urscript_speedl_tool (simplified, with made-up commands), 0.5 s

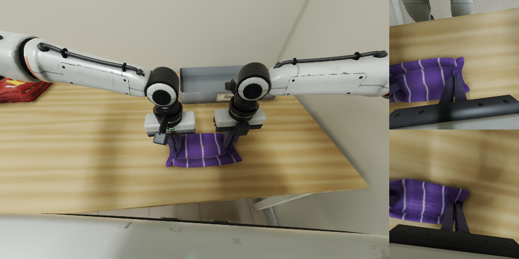R 122 420 248, 0 100 0, 100 0 9, 6. L -65 420 232, -1 100 0, -100 -1 -9, 5. Base. Head 3 53. Camera 436, 0 80 61, 100 0 0

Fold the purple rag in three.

right: speedl(in_tool([0.000, -0.002, -0.009, 0.01, 0.01, -0.02]), a=5)
right: rq_move(241)
left: speedl(in_tool([0.000, -0.002, -0.010, 0.03, 0.00, -0.02]), a=5)
left: rq_move(242)
set_base([0.000, 0.000, 0.000])
set_head([0.00, 0.00])
